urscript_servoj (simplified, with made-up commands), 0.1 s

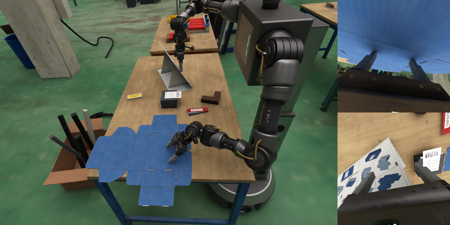R joints 95 52 -110 117 -74 -4 154, 444 -348 987, 0 0 -100, 0 100 0, 110. L joints 4 30 -40 104 18 -61 41, 503 280 799, 65 11 -75, -16 99 0, 90. Torso joints 839. Base. Camera 387 910 1633, 11 -75 -65, -99 -7 -9
right: servoj([1.6618, 0.9033, -1.9205, 2.0375, -1.2963, -0.0725, 2.6853])
right: rq_move(0)
left: servoj([0.0715, 0.5310, -0.7034, 1.8140, 0.3088, -1.0727, 0.7119])
left: rq_move(47)
set_torso([0.839])
set_base([0.000, 0.000, 0.0000])

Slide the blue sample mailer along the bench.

right: servoj([1.6628, 0.9020, -1.9203, 2.0382, -1.2975, -0.0723, 2.6874])
left: servoj([-0.0279, 0.5986, -0.7473, 1.9141, 0.4326, -1.0691, 0.6739])
left: rq_move(46)
set_base([0.000, 0.000, -0.0002])
